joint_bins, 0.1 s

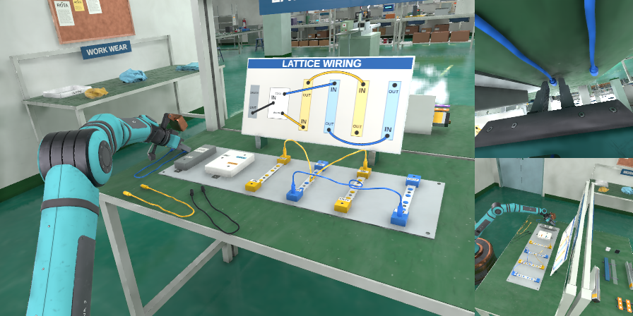R joints -23 40 66 -49 43 70, 1110 313 12, 74 -25 -63, 33 95 0, 20. Camera -28 -393 503, 85 36 -39, 35 -93 -9

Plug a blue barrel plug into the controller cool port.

128 128 128 128 128 128 0
